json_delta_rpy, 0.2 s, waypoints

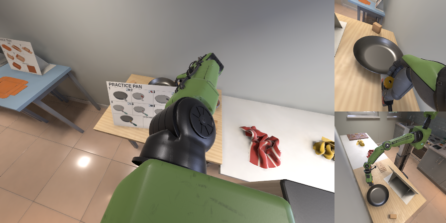R 148 -738 72, -1 16 -99, 89 -46 -8, 43, tips 15 18 124, 24 76 126, 6 76 125, -10 40 66. Base. Head -74 56. Camera 70 -69 700, 15 -54 -83, -96 -27 0

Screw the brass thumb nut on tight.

{"arm": {"position": {"x": 0.2, "y": 2.0, "z": 0.6}, "rotation": {"roll": -9.3, "pitch": 5.4, "yaw": 23.6}, "thumb": {"thumb_x": 0.1, "thumb_y": 0.1, "thumb_z": 0.0}, "index": {"index_x": -0.2, "index_y": 0.8, "index_z": -0.1}, "middle": {"middle_x": 0.0, "middle_y": 0.1, "middle_z": 0.0}, "ring": {"ring_x": 0.0, "ring_y": 0.8, "ring_z": 0.2}}}
